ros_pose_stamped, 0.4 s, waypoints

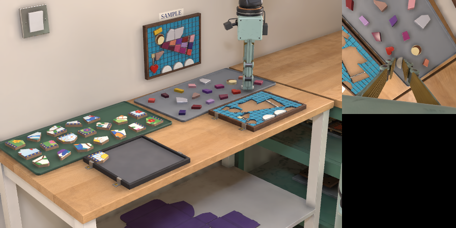R 680 -171 33, 0 0 -100, 70 -71 0, 28. Camera -598 1236 723, 71 -58 -39, -64 -76 -2
pose: {position: {x: 0.6802, y: -0.1709, z: 0.0329}, orientation: {x: -0.925, y: -0.381, z: 0.001, w: 0.002}}
gripper: {position: 0.0279}

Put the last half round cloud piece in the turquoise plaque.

pose: {position: {x: 0.6792, y: -0.1711, z: 0.0388}, orientation: {x: -0.922, y: -0.388, z: 0.001, w: -0.002}}
gripper: {position: 0.0186}
